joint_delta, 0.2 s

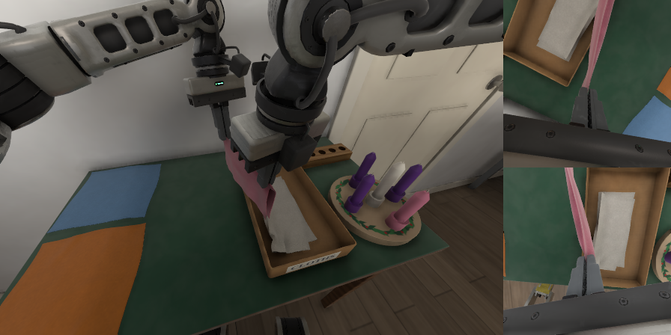R joints 124 26 -94 121 -69 79 62, 324 -24 909, 17 10 -98, 52 -85 0, 2. L joints 104 20 -87 74 -68 102 -91, 469 64 909, -16 -9 -98, -52 85 0, 2. Torso joints 227. Base. Head 0 41. Camera 124 0 1108, 75 0 -66, 0 -100 0

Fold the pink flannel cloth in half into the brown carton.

R521511496530511501592501 L497442506459494511439499 B500500500 E499500
